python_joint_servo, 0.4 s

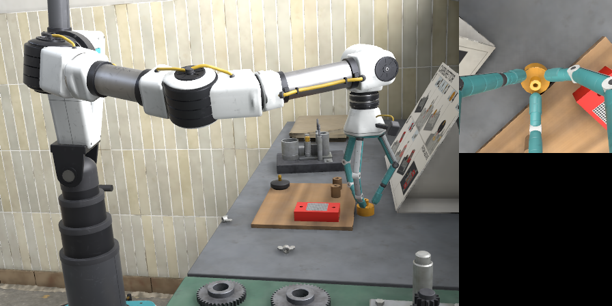R joints 84 32 -68 51 -108 95 12, 725 -251 32, 0 0 -100, -100 -7 0, 25, tips 0 -19 199, 17 9 199, -17 10 199. Torso joints 273. Base. Camera 555 -1408 468, -10 96 -26, 99 8 -7
arm.servo_j([1.469, 0.553, -1.186, 0.884, -1.891, 1.665, 0.207])
arm.gripper.move(0.025)
arm.move_thumb(0.000, -0.019, 0.199)
arm.move_index(0.017, 0.009, 0.199)
arm.move_middle(-0.017, 0.010, 0.199)
torso.move(0.273)
base.move(0.000, 0.000, 0.000)

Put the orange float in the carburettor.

arm.servo_j([1.467, 0.555, -1.186, 0.887, -1.892, 1.662, 0.208])
arm.gripper.move(0.018)
arm.move_thumb(0.000, -0.015, 0.199)
arm.move_index(0.013, 0.007, 0.199)
arm.move_middle(-0.013, 0.007, 0.199)
